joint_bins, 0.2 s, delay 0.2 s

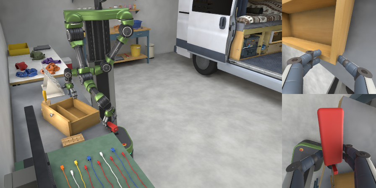R joints -12 17 66 32 -94 76, 526 -82 35, 1 -12 -99, 44 -89 11, 34, tips 0 -21 141, 12 30 148, -12 30 148. L joints -96 27 64 9 -84 121, 70 -309 110, 44 18 -88, -79 -39 -48, 41, tips 0 30 146, 12 -28 147, -12 -30 147. Torso joints 707. Base. Camera 2063 -385 1045, -84 32 -43, 36 93 -1

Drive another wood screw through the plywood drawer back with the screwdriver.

128 129 126 128 128 128 39 128 128 128 128 128 128 128 128 128 128 128 128 128 128 128 54 128 128 128 128 128 128 128 128 128 128 128 128 128
